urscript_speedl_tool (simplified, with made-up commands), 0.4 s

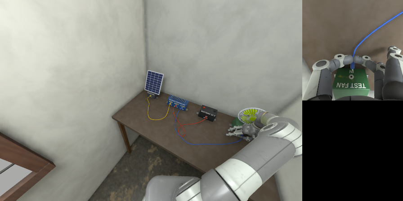R 769 793 443, 5 100 7, -85 0 53, 0, tips 0 -10 158, 30 108 170, 0 10 161, -30 95 176. Base. Camera 1771, 0 65 76, 100 0 0

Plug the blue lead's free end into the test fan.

speedl(in_tool([-0.079, -0.001, 0.012, 0.00, 0.00, 0.00]), a=5)
rq_move(255)
set_thumb([0.000, 0.000, 0.000])
set_index([0.000, 0.000, 0.000])
set_middle([0.000, 0.000, 0.000])
set_ring([0.000, 0.000, 0.000])
set_base([0.000, 0.000, 0.000])
